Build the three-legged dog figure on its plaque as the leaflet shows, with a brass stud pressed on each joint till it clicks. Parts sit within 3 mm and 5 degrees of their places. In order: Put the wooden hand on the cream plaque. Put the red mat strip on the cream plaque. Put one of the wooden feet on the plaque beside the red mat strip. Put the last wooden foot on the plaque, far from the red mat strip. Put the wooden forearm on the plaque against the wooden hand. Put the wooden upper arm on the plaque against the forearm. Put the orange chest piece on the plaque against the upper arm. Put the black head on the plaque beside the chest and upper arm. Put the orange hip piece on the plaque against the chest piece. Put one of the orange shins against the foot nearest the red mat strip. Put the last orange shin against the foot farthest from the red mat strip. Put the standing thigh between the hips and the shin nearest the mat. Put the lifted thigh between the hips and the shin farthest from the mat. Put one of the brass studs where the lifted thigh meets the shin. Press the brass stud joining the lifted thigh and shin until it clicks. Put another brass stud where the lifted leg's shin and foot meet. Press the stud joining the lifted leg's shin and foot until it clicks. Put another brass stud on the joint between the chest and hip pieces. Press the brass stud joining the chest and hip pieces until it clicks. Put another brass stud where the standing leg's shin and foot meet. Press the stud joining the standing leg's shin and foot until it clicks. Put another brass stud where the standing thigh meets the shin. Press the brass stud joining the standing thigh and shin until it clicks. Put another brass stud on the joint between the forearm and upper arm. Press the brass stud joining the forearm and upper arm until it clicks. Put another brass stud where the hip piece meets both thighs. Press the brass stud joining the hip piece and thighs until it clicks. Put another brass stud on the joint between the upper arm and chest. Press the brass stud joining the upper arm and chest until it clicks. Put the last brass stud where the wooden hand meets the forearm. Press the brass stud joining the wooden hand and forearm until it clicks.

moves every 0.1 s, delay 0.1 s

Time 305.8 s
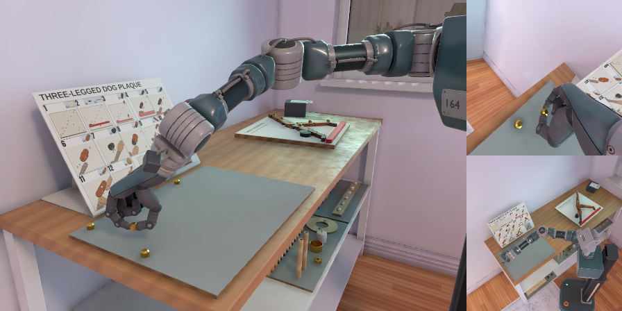C518 R456582398500600500402500519003t518533606i519559608m506544566r490541559l478541553e525509455

R530482547501494500500r499501499
R535492553501493499500
R537498555501493499500e521485581
R538502555500493499500e528489579
R537503554500494499500e534495576
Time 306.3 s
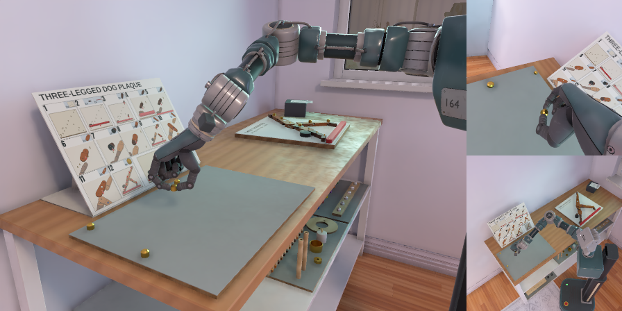C518 R473576425499600500400499508004t518533606i519559608m506545565r490542558l478541552e531499490

R537503555500494499500e542498576
R538503556501493499500e549500573
R538503556501493499500e556503570
R538503555501493499500
R537502555501494499500
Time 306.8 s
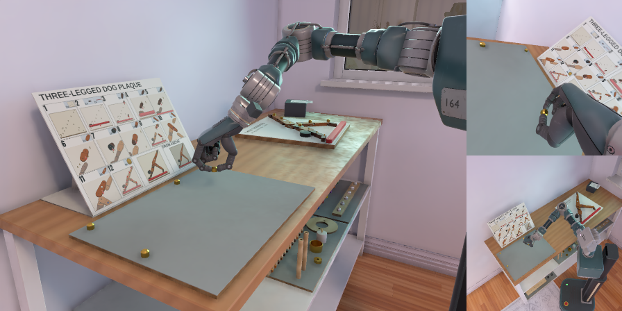C518 R493576453499600500400499497004t518533606i519559608m506545565r490542558l478541552e552500520

R537503555501494499500
R537502555500493500500
R537502555500493500500
R538502555500494499500e602528530
R538503554501494499500
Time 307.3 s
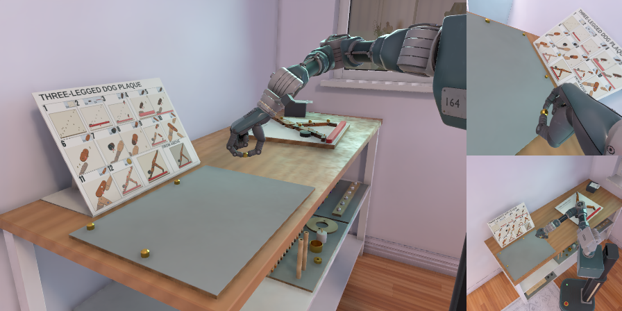C518 R513576482499600500401499485004t518533606i519559608m506545565r490542558l478541552e591509541

R537503553500493499500
R537503554501493499500
R537502555501494499500e585505492
R538502555501494499500e574502486
R538502554500493499500e566500483
